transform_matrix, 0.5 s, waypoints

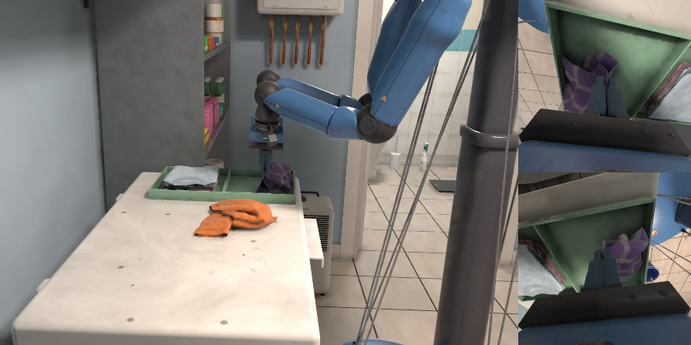R 461 -202 90, 1 14 -99, -100 1 -1, 4. L 461 -101 79, 2 -20 -98, 100 0 2, 7. Base. Camera 440 1353 502, 3 -96 -29, -100 -3 2
right matrix: -0.005 -1.000 0.009 0.461 -0.990 0.006 0.141 -0.202 -0.141 -0.008 -0.990 0.090; gripper: 0.004
left matrix: 0.008 1.000 0.017 0.461 0.979 -0.004 -0.205 -0.101 -0.205 0.018 -0.979 0.079; gripper: 0.007
base: 0.000 0.000 0.000

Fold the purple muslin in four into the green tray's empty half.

right matrix: -0.023 -0.992 -0.123 0.502 -0.990 0.006 0.138 -0.202 -0.136 0.125 -0.983 0.055; gripper: 0.000
left matrix: -0.019 0.992 -0.121 0.504 0.979 -0.006 -0.204 -0.101 -0.203 -0.123 -0.971 0.045; gripper: 0.003
